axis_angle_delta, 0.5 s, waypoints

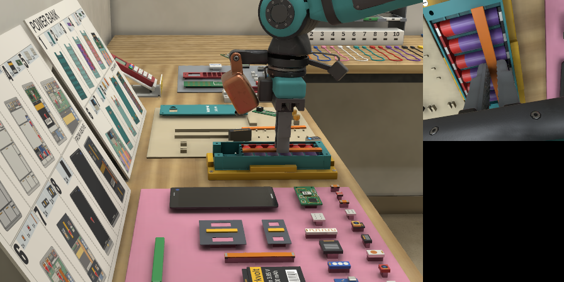R 679 -194 873, 2 0 -100, -23 97 0, 11. Camera 606 818 1208, 18 -93 -31, -98 -19 1

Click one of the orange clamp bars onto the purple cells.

position: 0.0 0.0 -1.8; rotation: -0.28 -0.96 -0.05 0.1; gripper: 0.0
